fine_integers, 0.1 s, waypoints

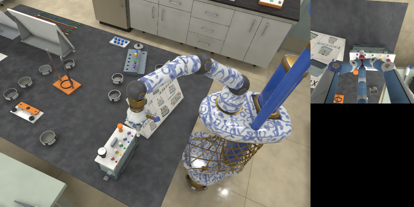R 577 288 1106, 1 0 -100, 76 65 1, 7, tips 0 -10 144, 10 5 144, -11 6 144. Base. Camera 502 802 1924, 0 -63 -78, -100 -5 4
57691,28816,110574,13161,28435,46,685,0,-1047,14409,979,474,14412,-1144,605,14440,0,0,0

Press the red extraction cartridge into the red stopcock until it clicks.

57636,28805,110568,13161,28434,59,39,0,106,13803,-674,-363,13315,543,-283,13365,4365,3922,-34
